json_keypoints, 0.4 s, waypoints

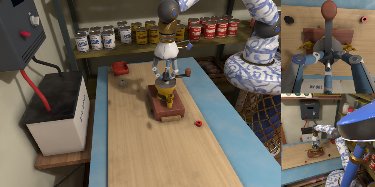R 592 164 173, 0 0 -100, 47 88 0, 23, tips 0 -20 146, 17 10 146, -16 10 146. Base. Camera 771 828 593, -9 -80 -60, -99 14 -5
{"arm": {"points": [591.9, 164.2, 292.8, 582.1, 145.2, 172.8, 602.0, 183.0, 172.8], "thumb": [0.0, -19.8, 146.2], "index": [16.6, 10.4, 146.1], "middle": [-15.9, 9.5, 146.1]}, "base": [0.0, 0.0, 0.000]}

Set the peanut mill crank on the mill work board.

{"arm": {"points": [592.2, 163.7, 310.7, 585.5, 151.6, 190.7, 598.9, 176.5, 190.8], "thumb": [0.0, -8.7, 141.7], "index": [3.1, 1.6, 138.8], "middle": [-3.0, 1.7, 139.1]}, "base": [0.4, -0.5, 0.000]}
